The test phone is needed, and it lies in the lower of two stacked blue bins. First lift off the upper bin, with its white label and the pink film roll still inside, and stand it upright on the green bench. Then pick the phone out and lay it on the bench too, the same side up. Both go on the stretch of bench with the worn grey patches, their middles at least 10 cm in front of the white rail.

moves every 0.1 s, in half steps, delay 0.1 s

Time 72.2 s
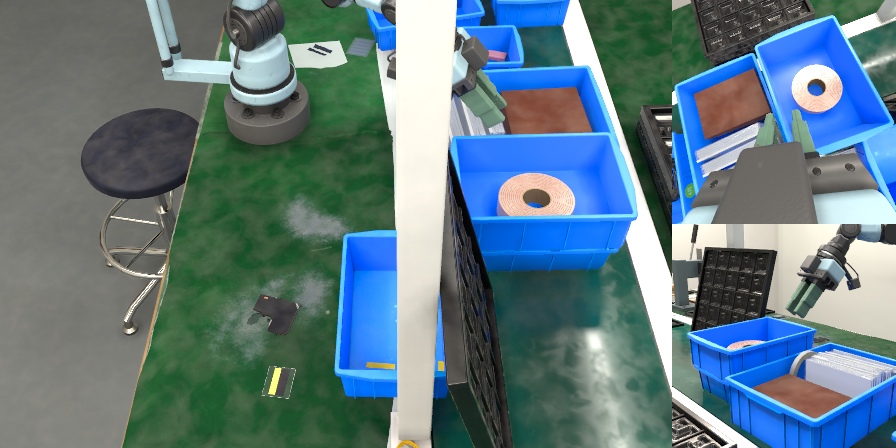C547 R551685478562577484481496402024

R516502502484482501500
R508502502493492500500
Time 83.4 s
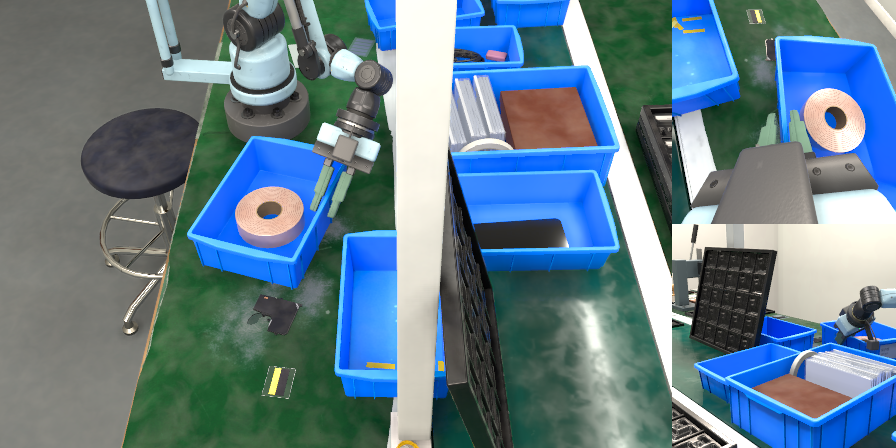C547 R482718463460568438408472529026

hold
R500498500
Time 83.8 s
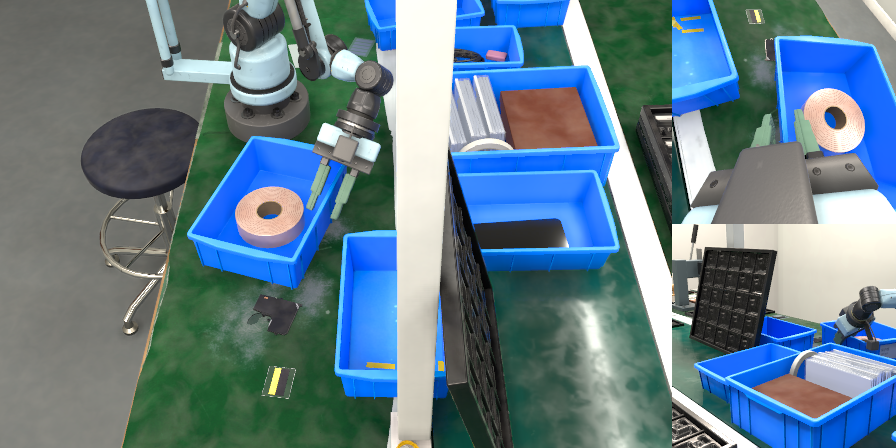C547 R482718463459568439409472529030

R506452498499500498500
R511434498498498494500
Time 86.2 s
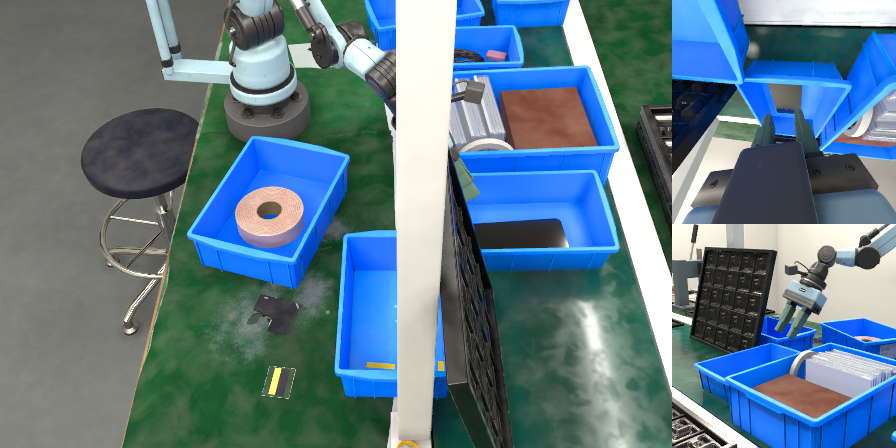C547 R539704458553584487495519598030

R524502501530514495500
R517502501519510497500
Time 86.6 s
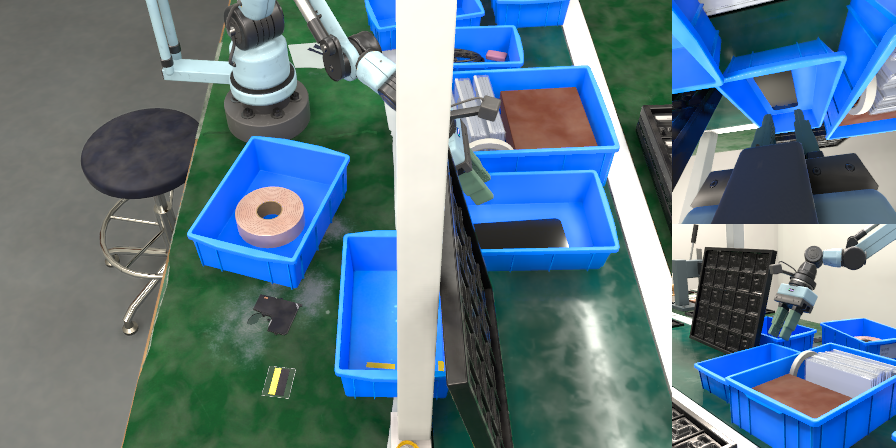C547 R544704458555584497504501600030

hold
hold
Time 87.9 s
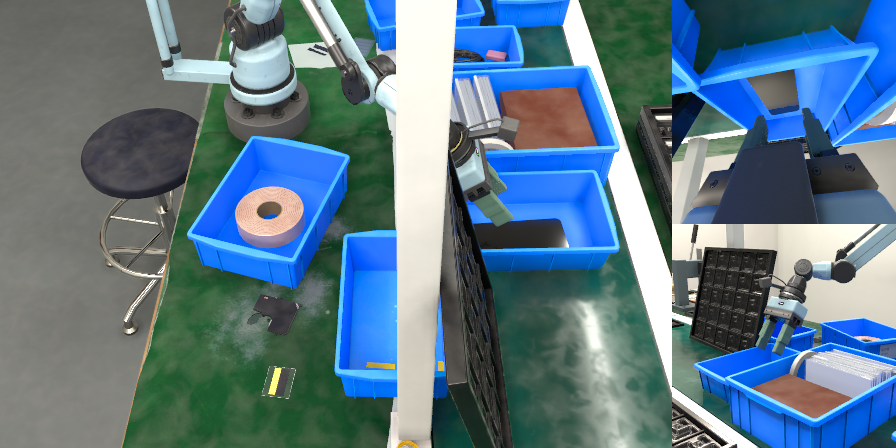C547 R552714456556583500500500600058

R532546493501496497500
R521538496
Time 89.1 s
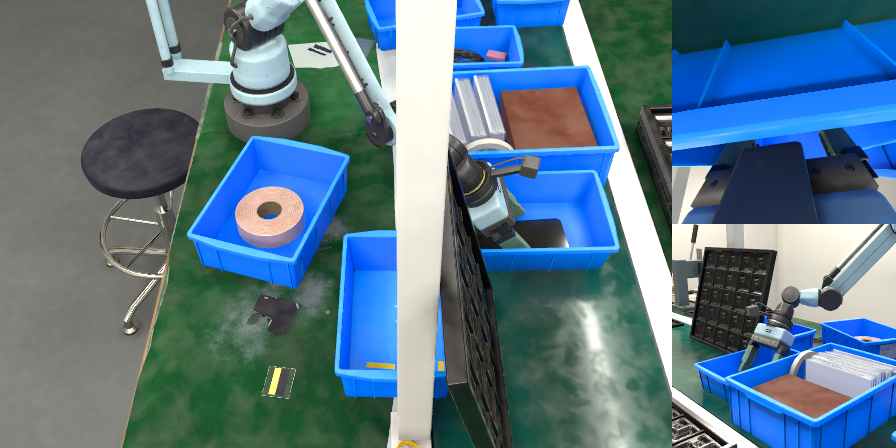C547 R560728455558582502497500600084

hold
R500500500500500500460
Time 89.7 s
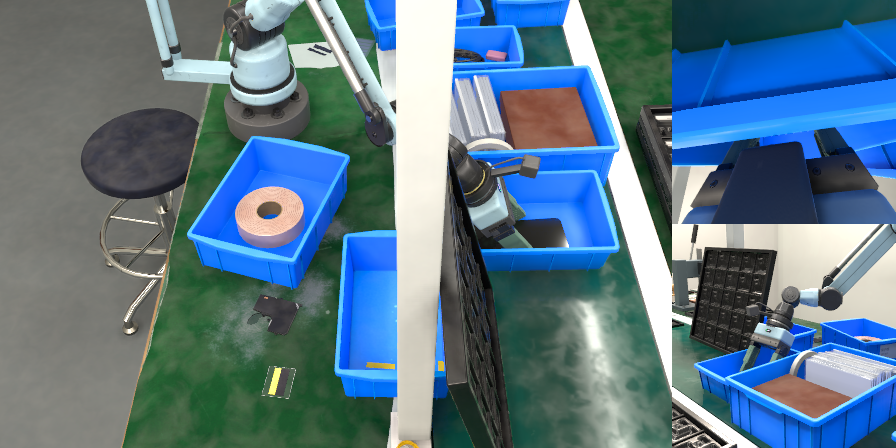C547 R560728455558582502497500600072

R498452504
R496434505
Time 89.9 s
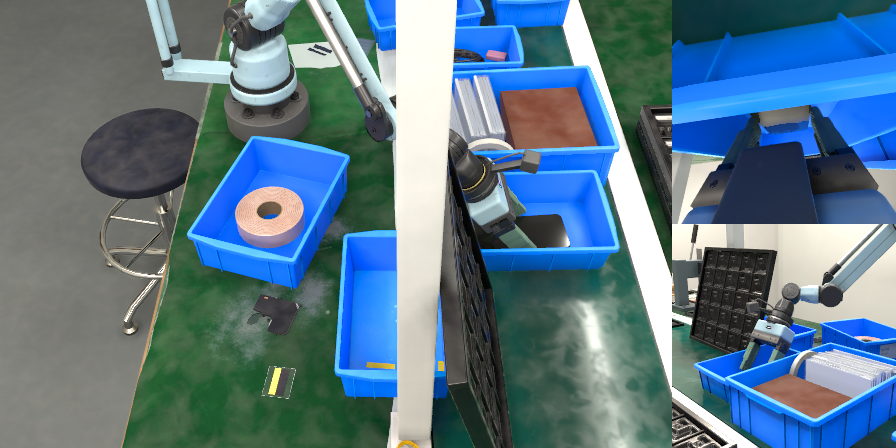C547 R560725455557582502497500600072

R492422506
R490420507
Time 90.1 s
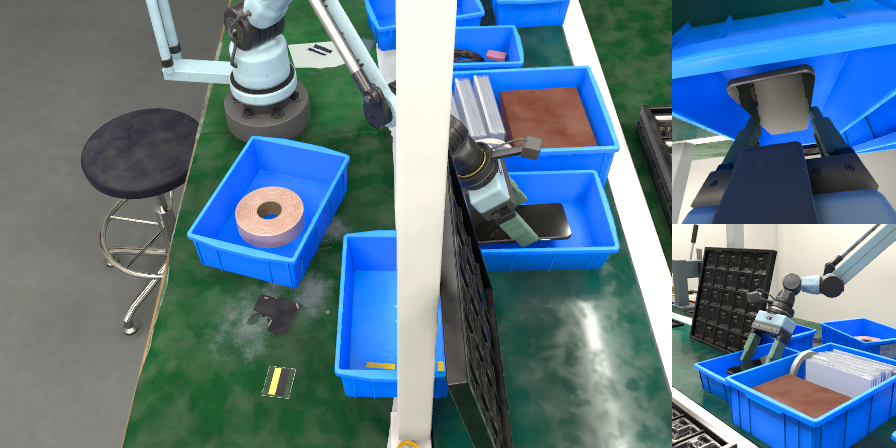C547 R560718456557582502497500600072

R488424508
R490438507
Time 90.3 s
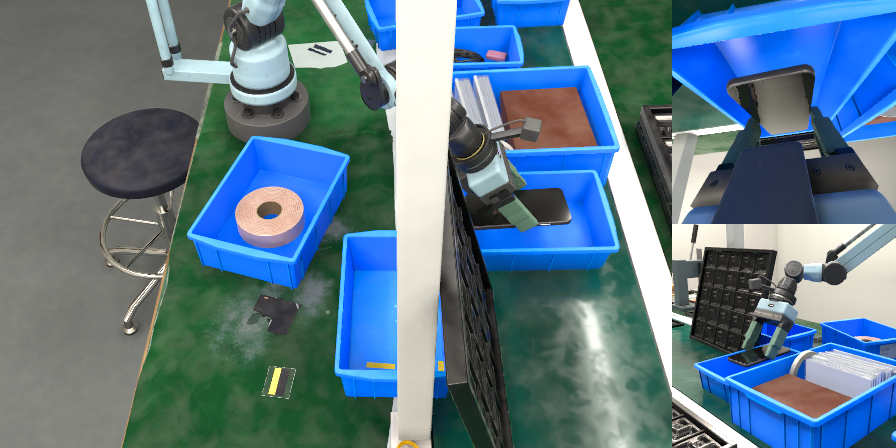C547 R559710456557582502497500600072

R492456506
R495476503
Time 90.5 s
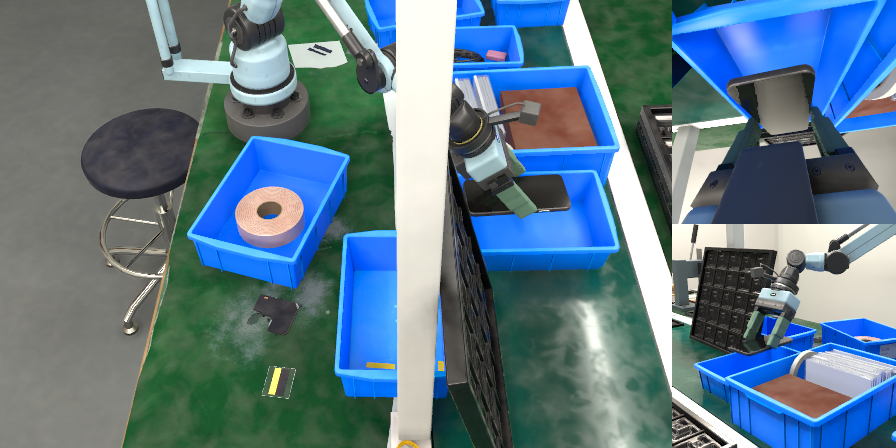C547 R558705457557582502497500600072

hold
hold
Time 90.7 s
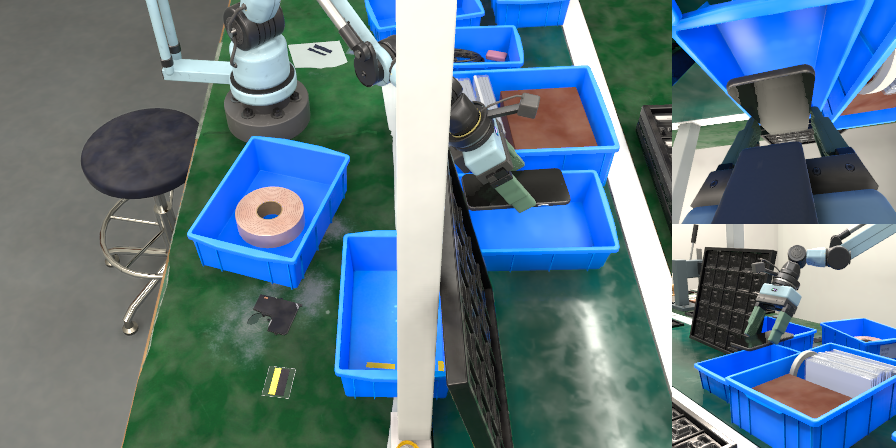C547 R557703457558582502497500600072

hold
R490498499
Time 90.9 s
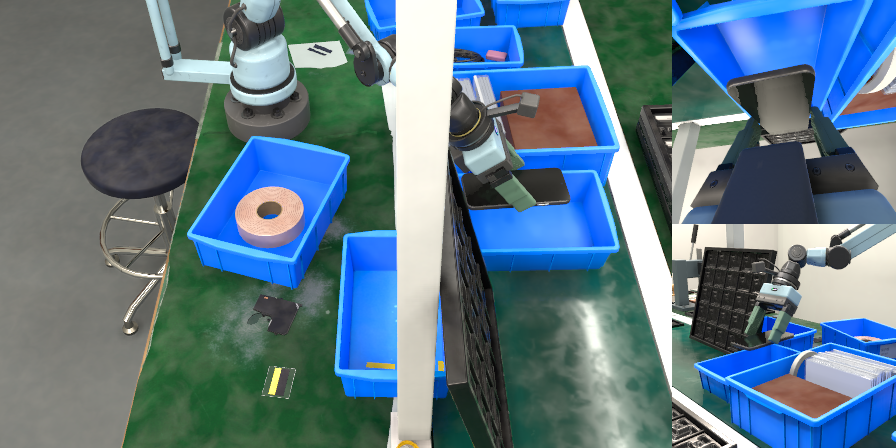C547 R557703457558582502497500600072

R476496497500502500500
R452494493500506500500
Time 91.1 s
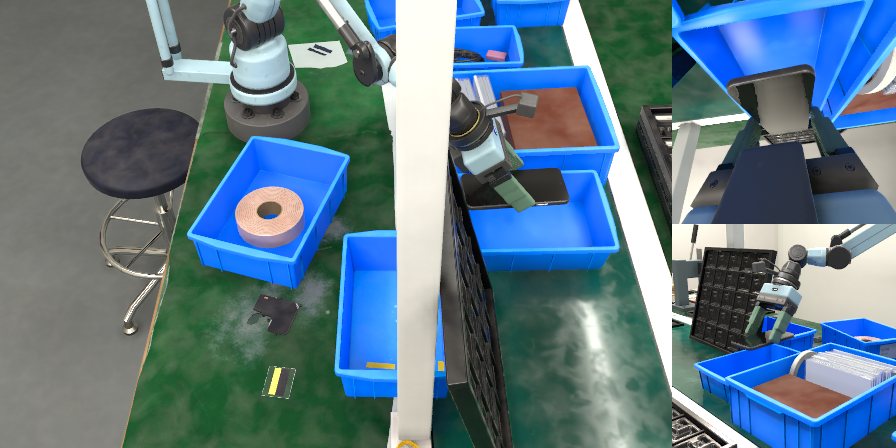C547 R556702457558582502497500600072

R431492490500508500500
R406490488500510500500
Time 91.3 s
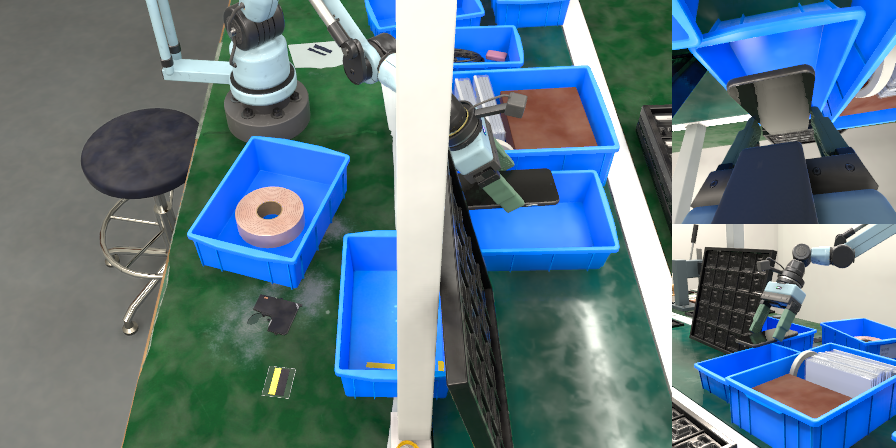C547 R551702456558582500499500600072

R391488484501512502500
R381488480501516502500
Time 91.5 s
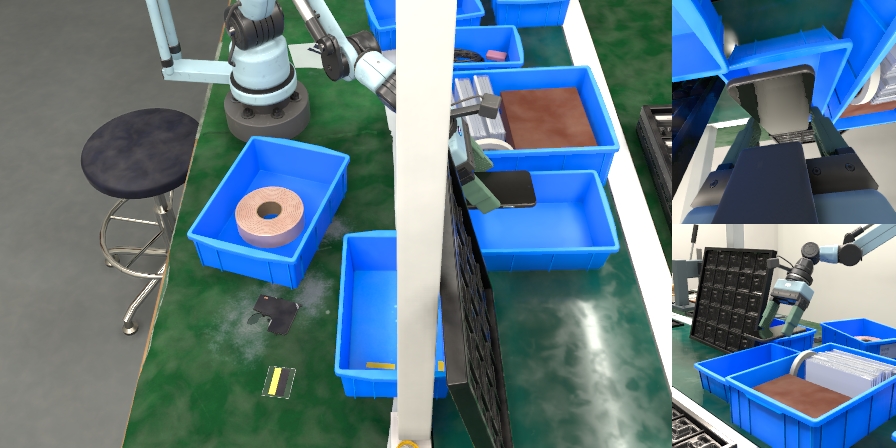C547 R542701455558582498503500600072

R381490476500518500500
R381494469500522500500
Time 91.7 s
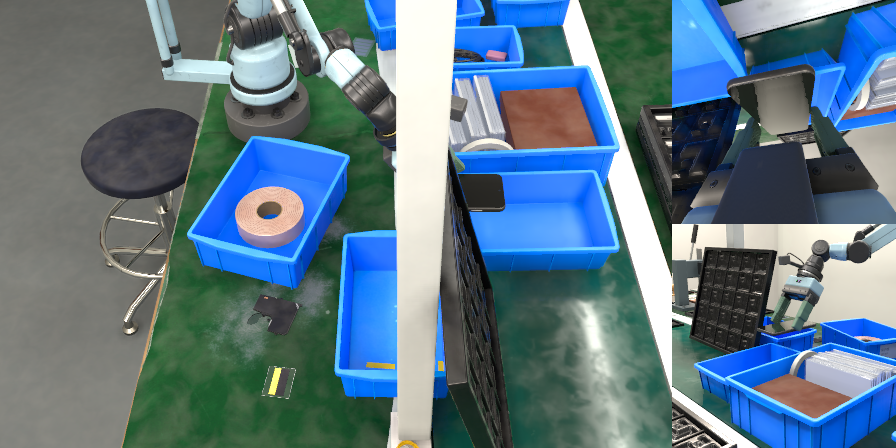C547 R531700453557582496508500600072

R381496461500524500500
R384498455499528503500
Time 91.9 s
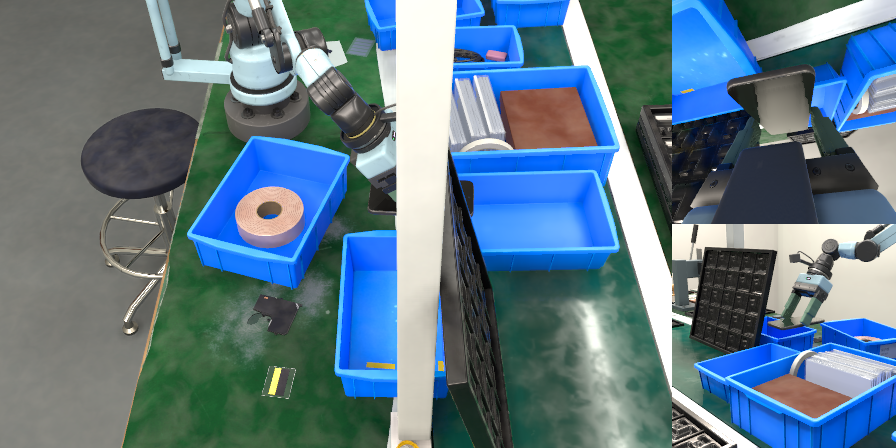C547 R519699450557581491516500599072

R386502448499532503500
R388506440501536502500
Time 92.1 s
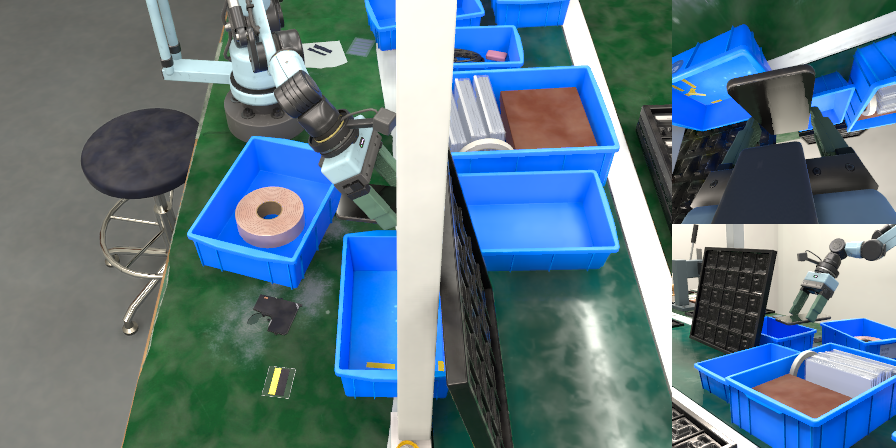C547 R508699446556582486525500597072

R391508433500538500500
R395510428500540500500
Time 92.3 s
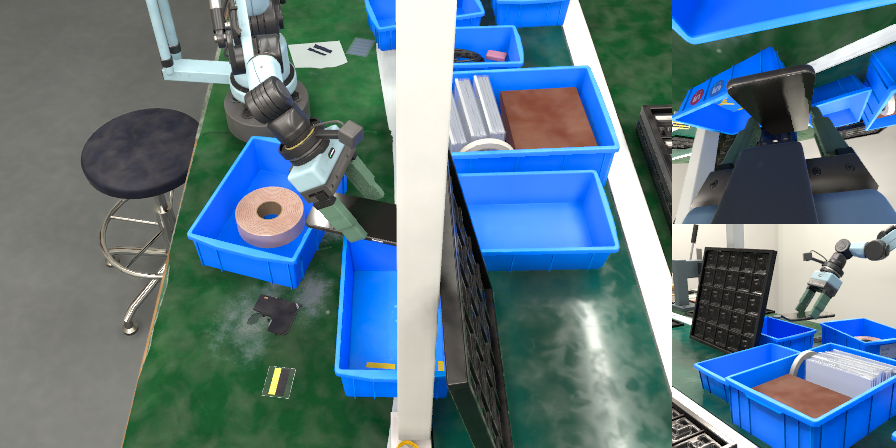C547 R497700440554582480536499593072

R399514428498542501500
R403516425499542503500
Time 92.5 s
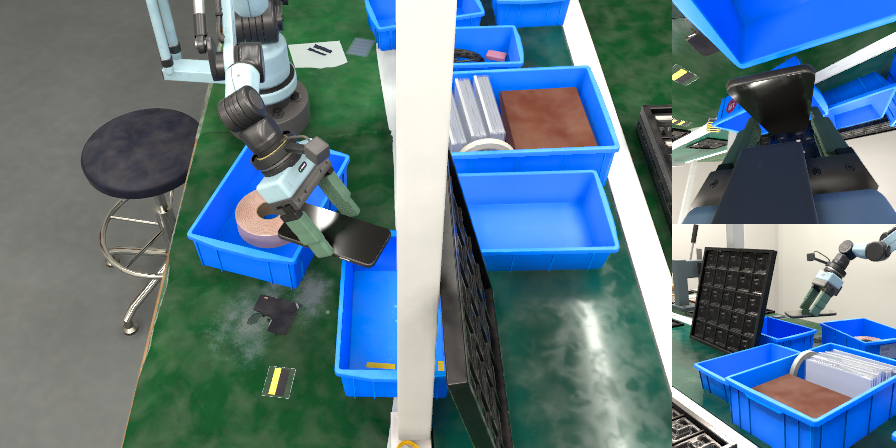C547 R487701433551582473548499588072

R405516426500544500500
R407516425500544500500
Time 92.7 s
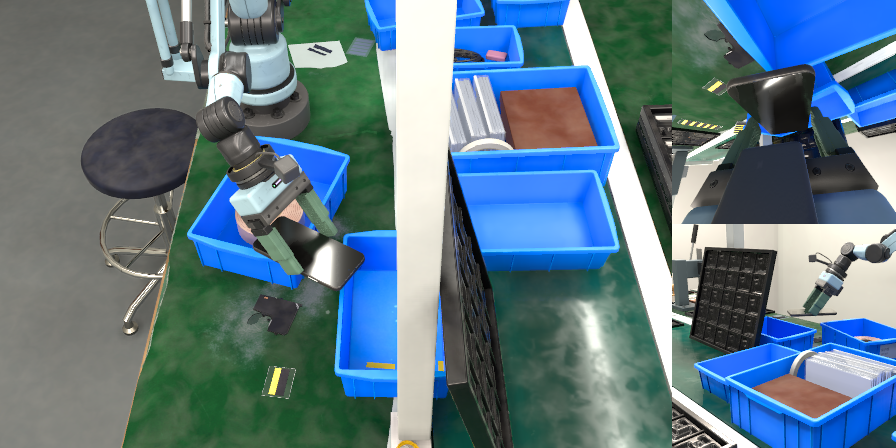C547 R478702426546582466560500580072

R407516425500544500500
R408516427498542501500
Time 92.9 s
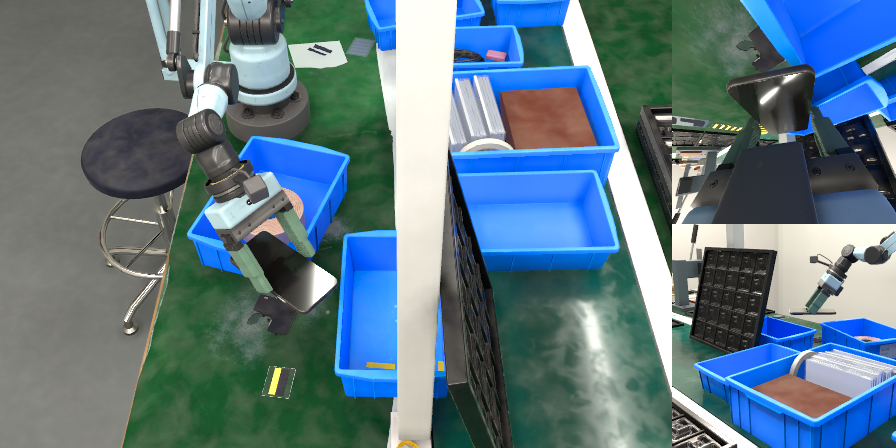C547 R469704419541582460571499571072

R409516428500542500500
R414524435498540501500
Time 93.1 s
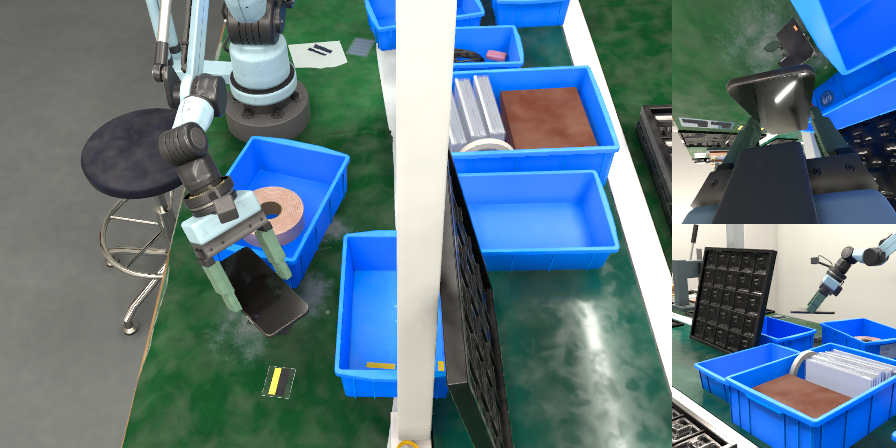C547 R460705412535582454580500560072

R424532443501538502500
R437546455500534500500
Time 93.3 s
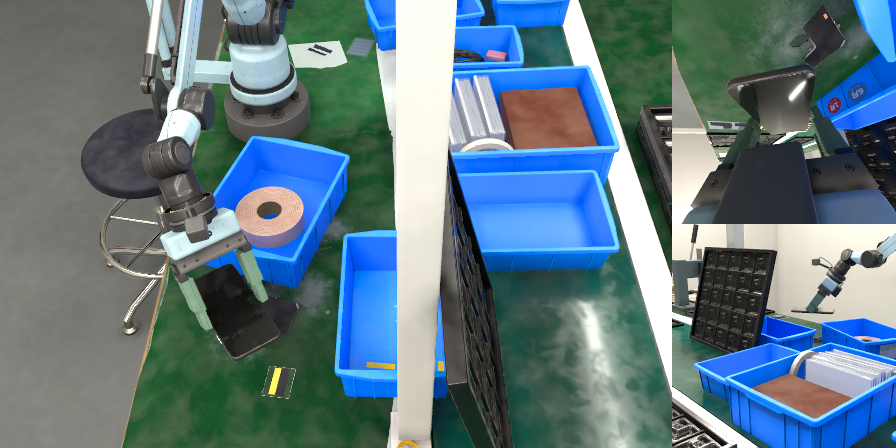C547 R452708406528582450587500549072

R450556464500530500500
R465566476498524501500
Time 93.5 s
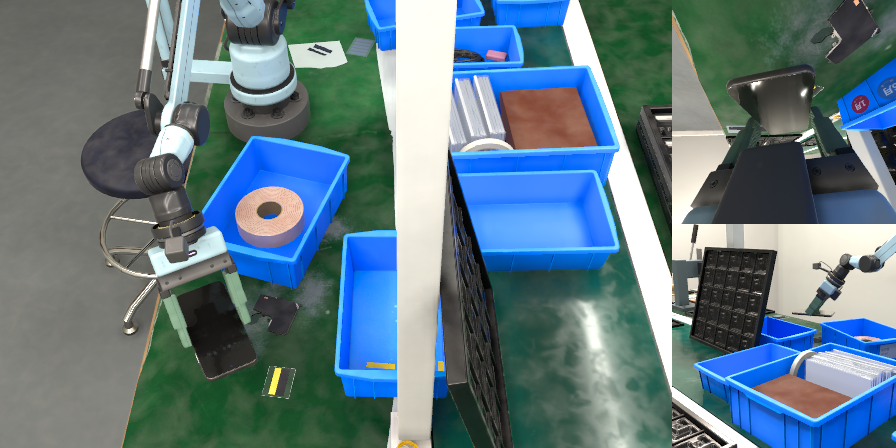C547 R446713402523582447592499539072

R475566483498518501500
R484560491500514500500
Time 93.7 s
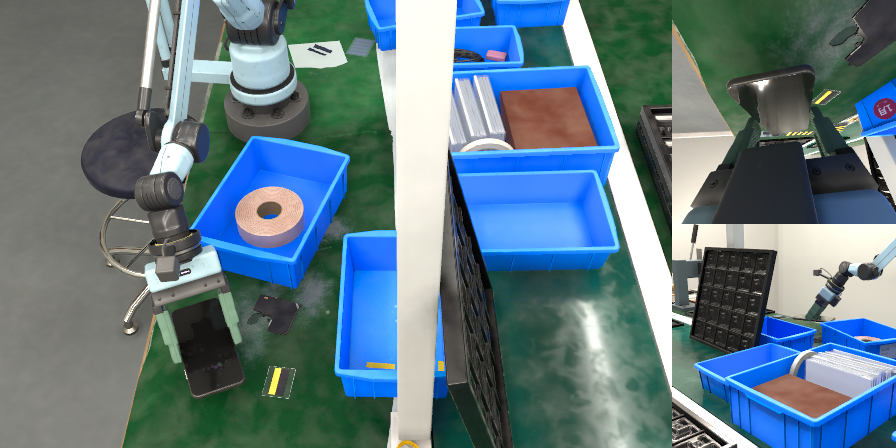C547 R443719399518582445595500532072

R489550495500512500500
R494534499
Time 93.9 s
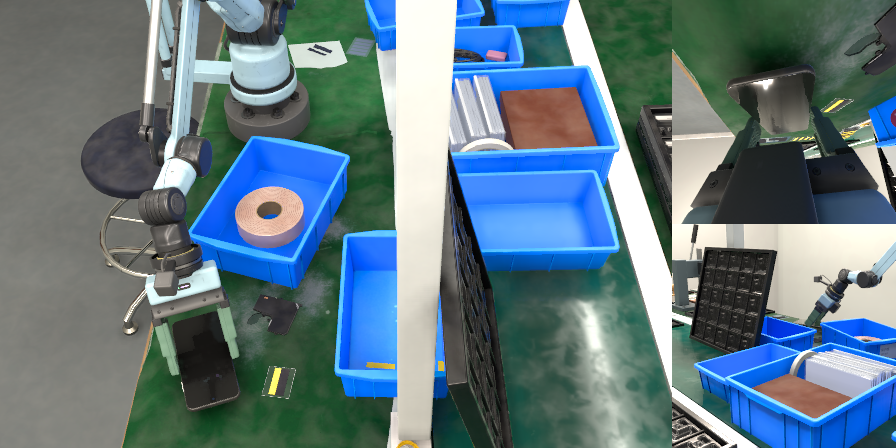C547 R442725398516582445596500528072

R497520499501504502500
R497508499
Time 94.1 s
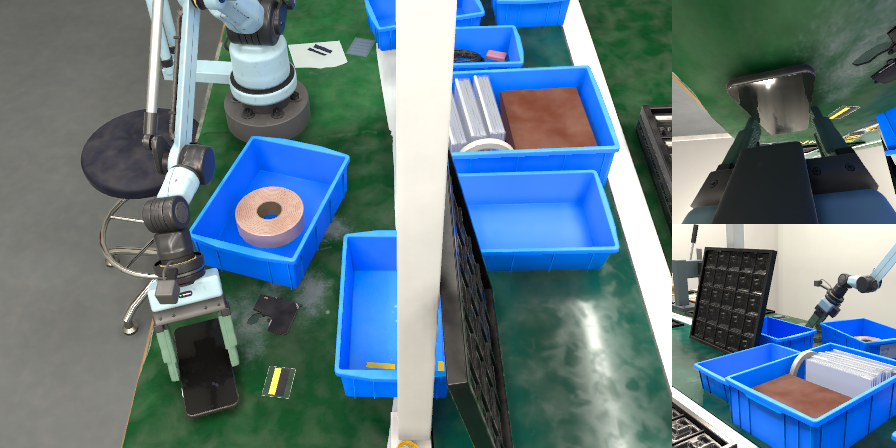C547 R441728398515582444597500526072

R500504500
hold
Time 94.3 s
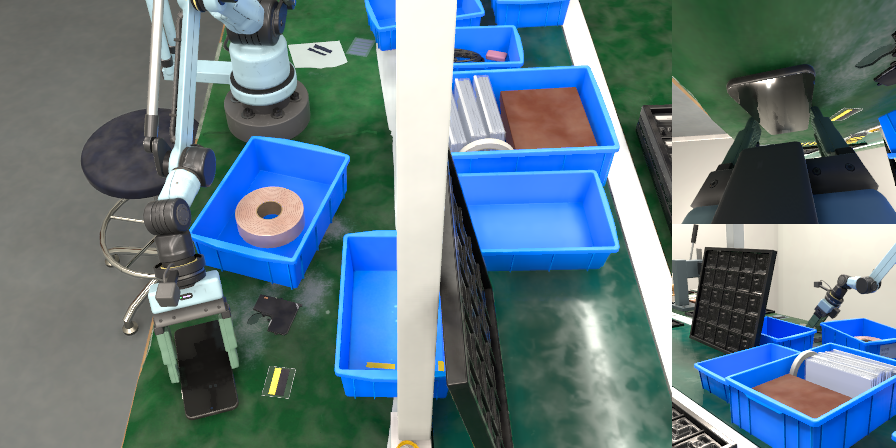C547 R441728398514582444597500525072

hold
R500502500500500500519
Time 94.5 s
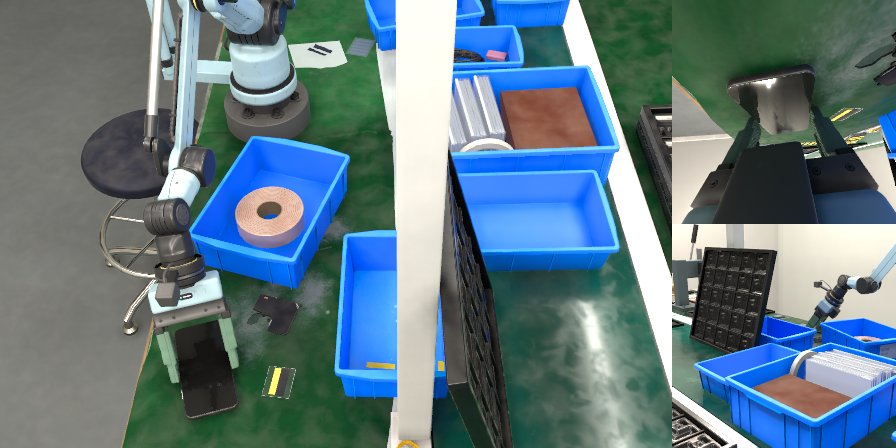C547 R441728398514582444597500525072

hold
hold
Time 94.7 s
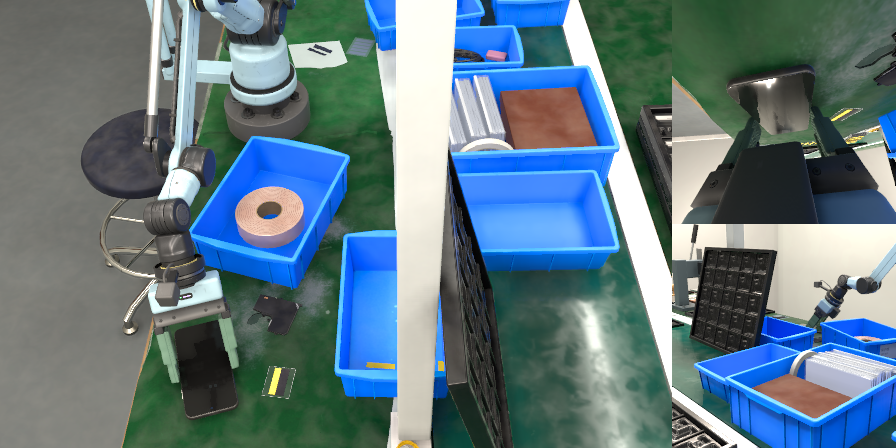C547 R441728398514582444597500525072

hold
hold
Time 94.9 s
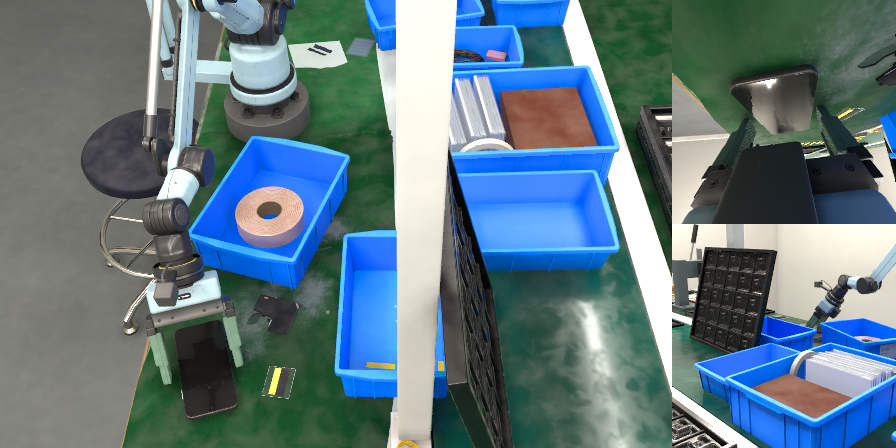C547 R441728398514582444597500525091

hold
R503498501
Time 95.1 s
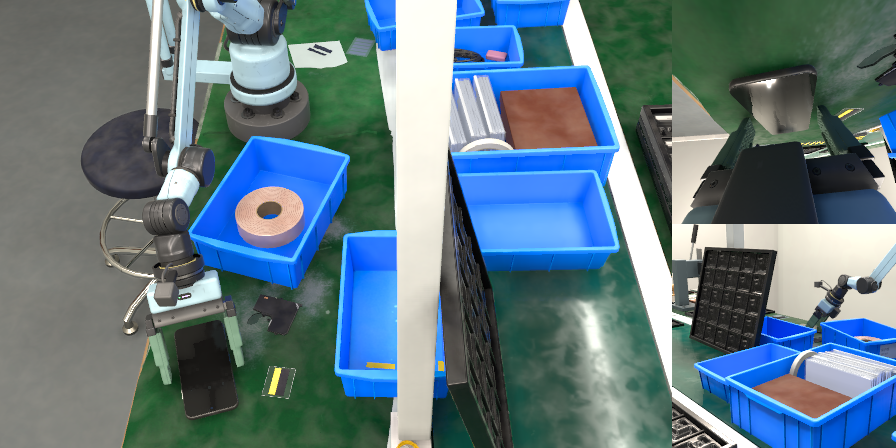C547 R441728398514582444597500525091

R503490501
R503472501
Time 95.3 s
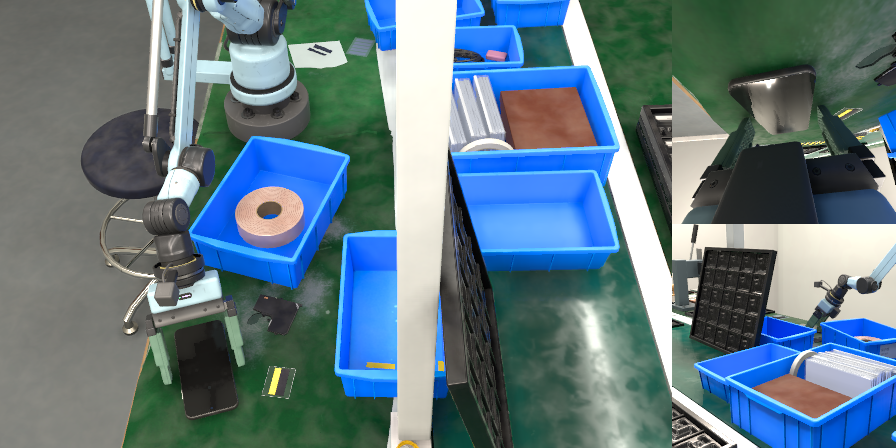C547 R441728398514582444597500525091

R501454502
R497434507
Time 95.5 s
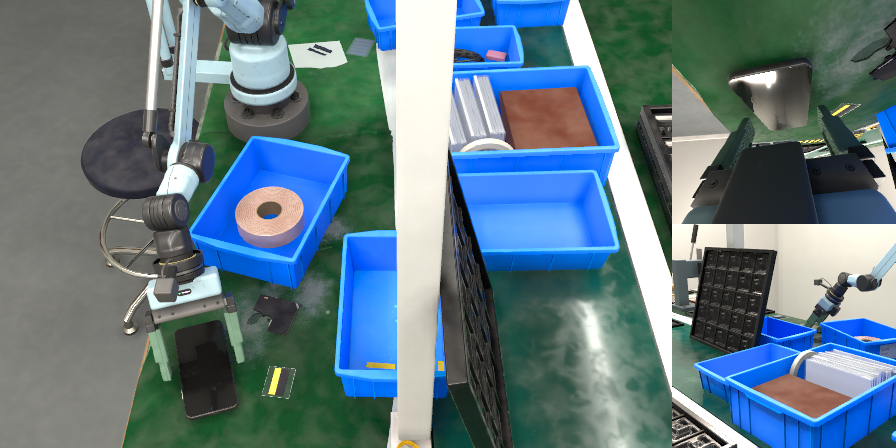C547 R441725398514582444597500525091

R494420516
R494416523
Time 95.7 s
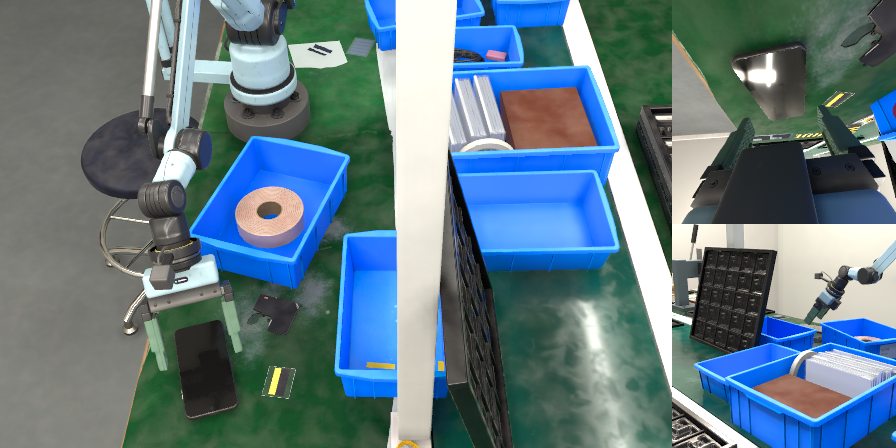C547 R441719399514582444597500525091

R493426526
R494444521
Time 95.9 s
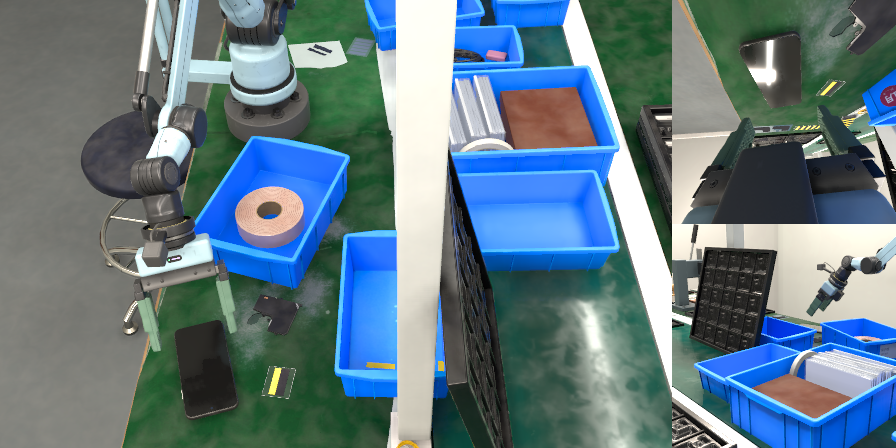C547 R440710402514582444597500525091

R496462515
R498480508
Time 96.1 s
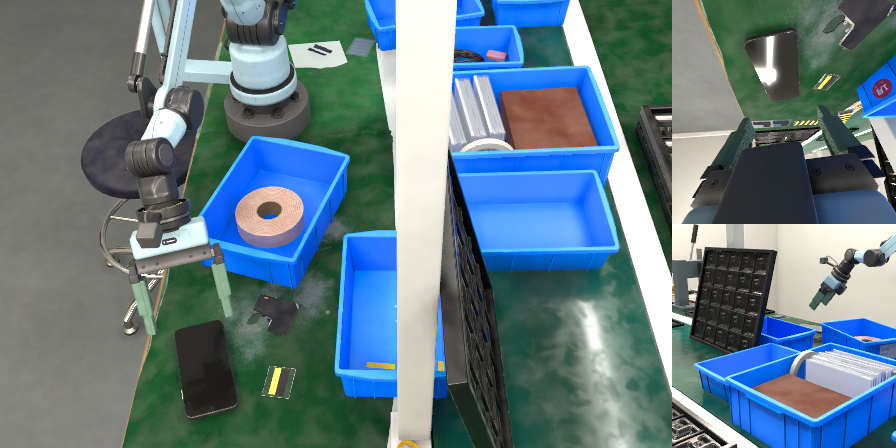C547 R440705404514582444597500525091

R499492503
hold
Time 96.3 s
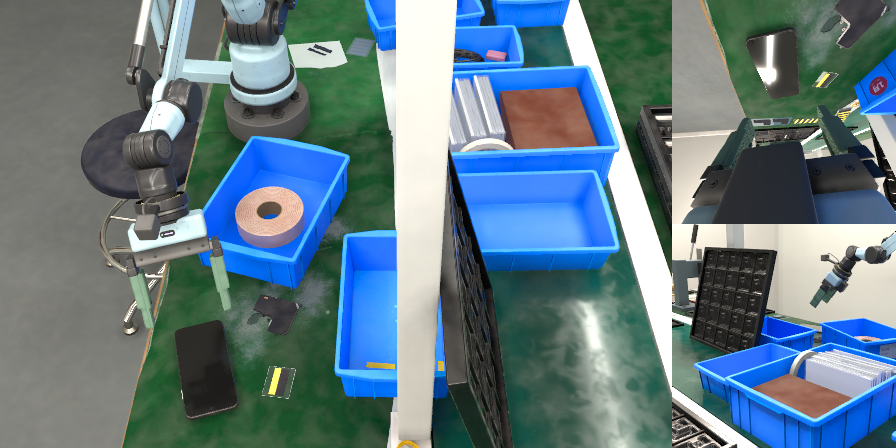C547 R439704404514582444597500525091

hold
hold
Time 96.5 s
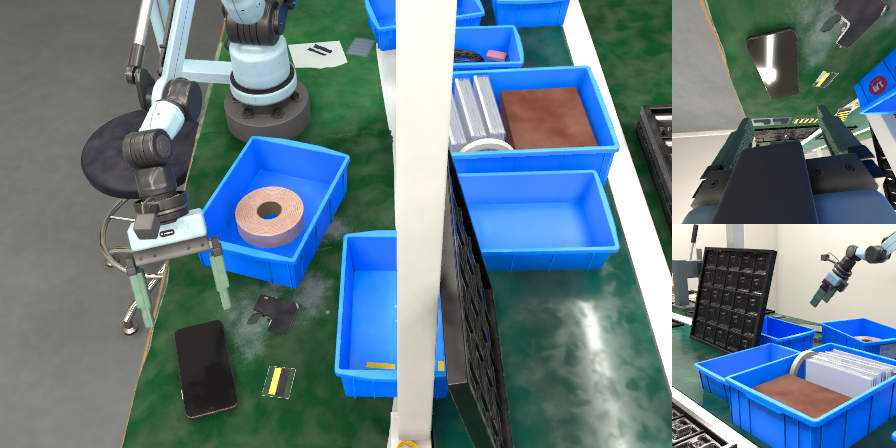C547 R439704404514582444597500525091

hold
hold
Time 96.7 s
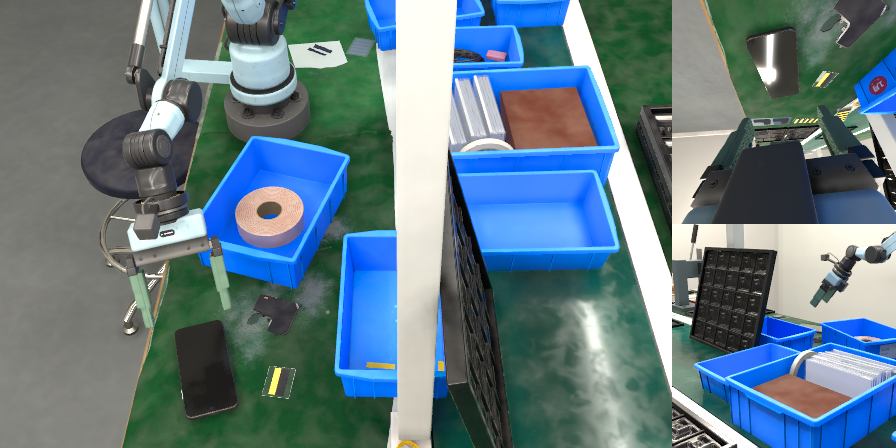C547 R439704404514582444597500525091

hold
hold
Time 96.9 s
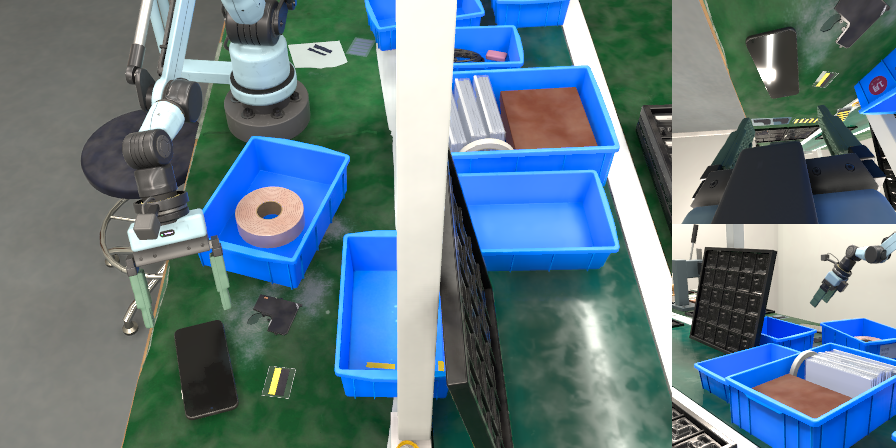C547 R439704404514582444597500525091

hold
hold
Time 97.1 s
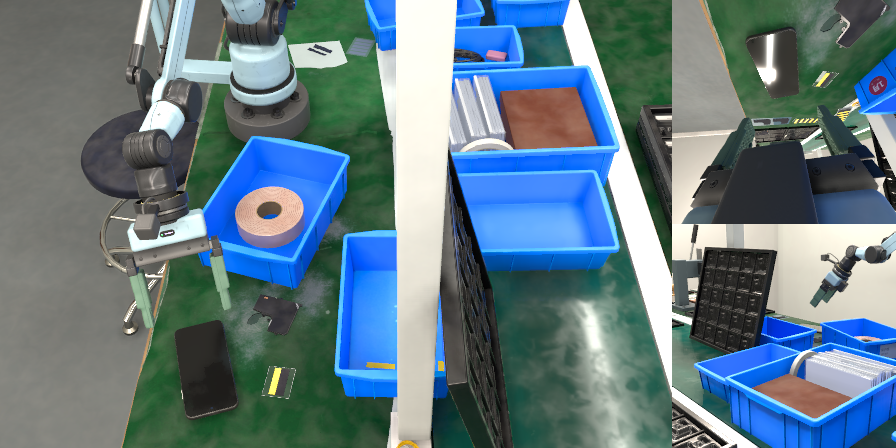C547 R439704404514582444597500525091

hold
hold
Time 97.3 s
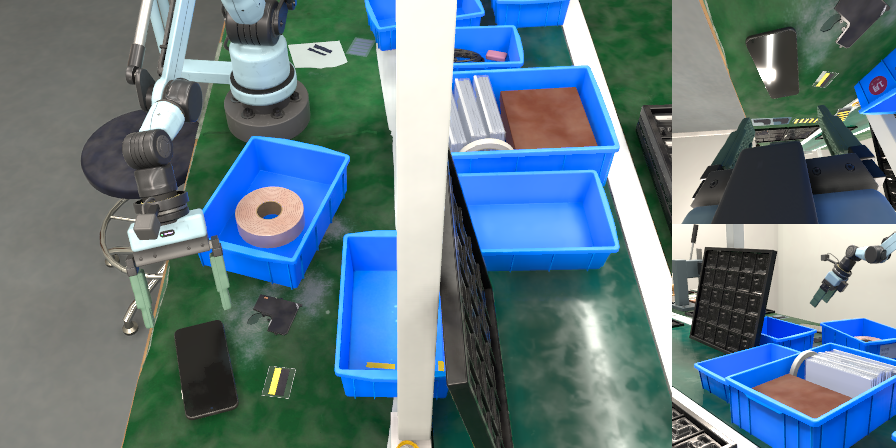C547 R439704404514582444597500525091

hold
hold
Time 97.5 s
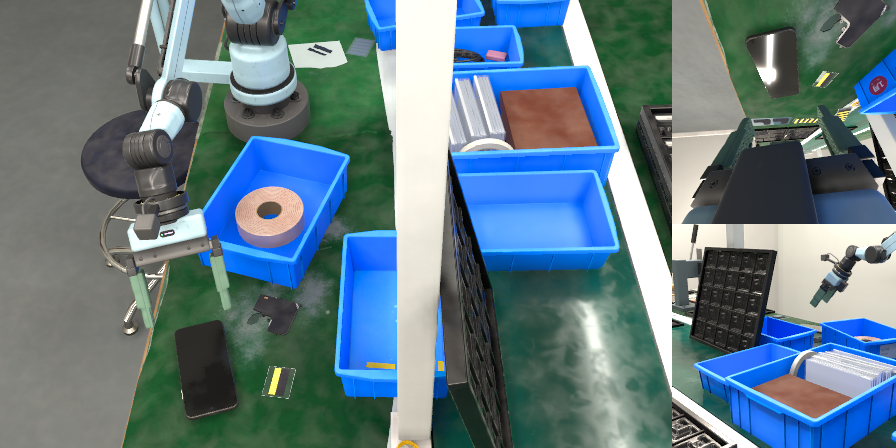C547 R439704404514582444597500525091

hold
hold
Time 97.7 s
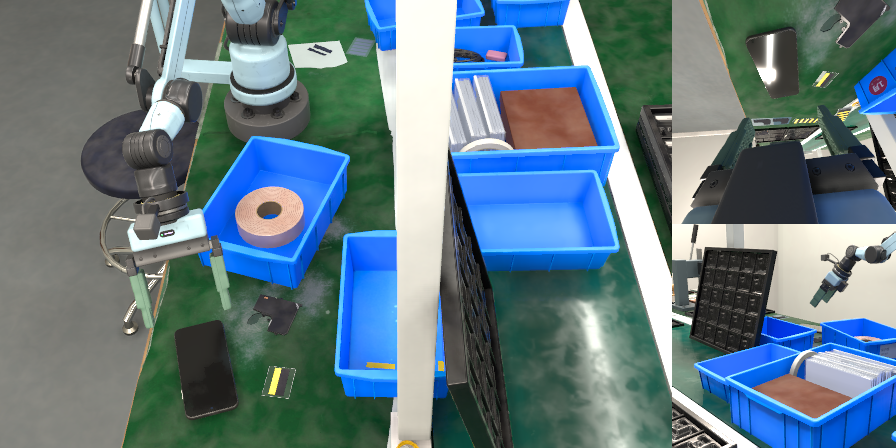C547 R439704404514582444597500525091

hold
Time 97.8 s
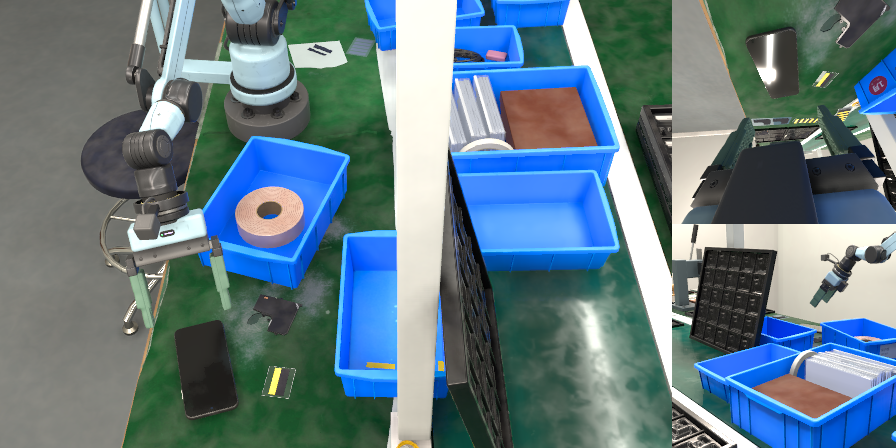C547 R439704404514582444597500525091

hold
hold
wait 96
done
